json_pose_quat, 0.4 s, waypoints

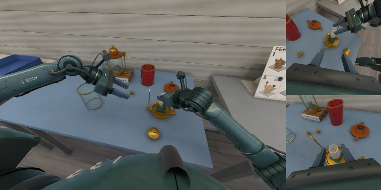R 487 -4 131, 63 45 -63, 60 -80 3, 48. L 417 163 191, 28 -71 -65, -93 -37 1, 56. Base. Head 13 44. Camera 109 18 489, 70 16 -70, 22 -98 0
{"right": {"position": [0.487, -0.004, 0.131], "rotation": [0.122, -0.855, -0.290, -0.412], "gripper": 0.048}, "left": {"position": [0.417, 0.163, 0.191], "rotation": [0.239, 0.751, -0.509, 0.346], "gripper": 0.056}, "base": [0.000, 0.000, 0.000], "head": [0.223, 0.769]}

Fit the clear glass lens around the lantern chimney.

{"right": {"position": [0.442, -0.072, 0.225], "rotation": [0.150, -0.840, -0.342, -0.393]}, "left": {"position": [0.432, 0.293, 0.192], "rotation": [0.170, 0.834, -0.362, 0.379], "gripper": 0.109}}
